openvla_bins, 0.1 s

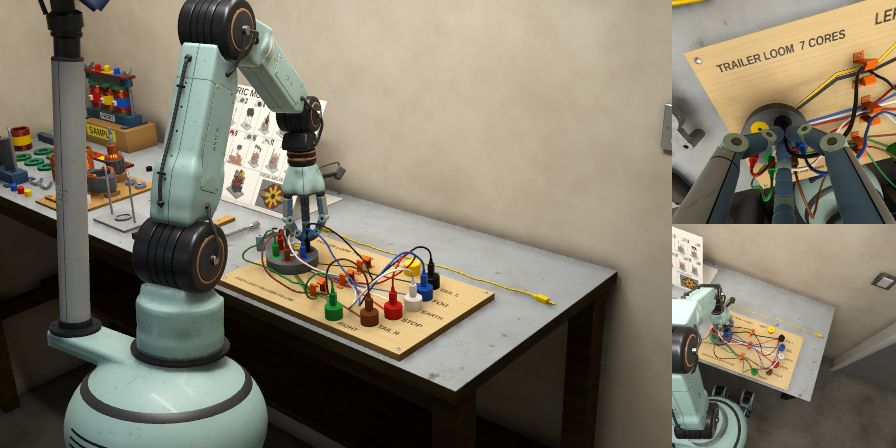R -61 20 1810, 5 96 29, 5 28 -96, 3, tips 0 -9 146, 9 5 146, -9 5 146. Base. Camera 782, -5 -92 -38

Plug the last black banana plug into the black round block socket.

127 124 126 128 128 128 42 128 127 128 130 128 128 127 129 128 128 128 128
